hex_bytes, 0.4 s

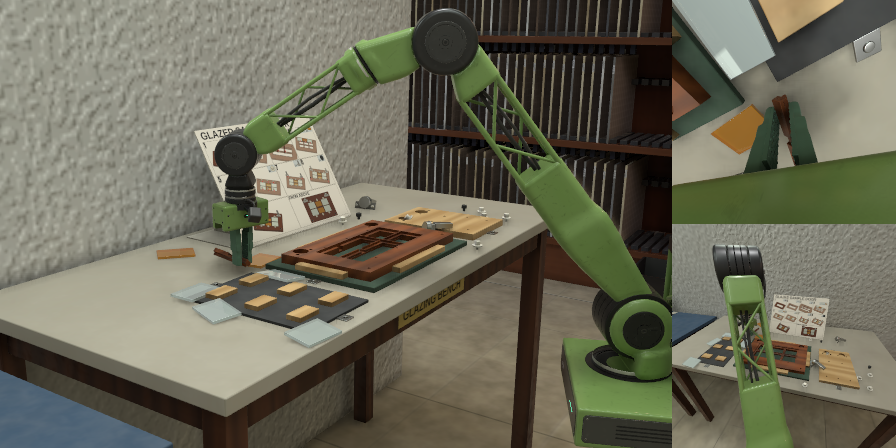R -197 497 1580, 0 100 0, -74 0 -67, 15. Base. Camera 497, 0 25 97, 100 0 0

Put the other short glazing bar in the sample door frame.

82D6E36C57F1595838E91800800800
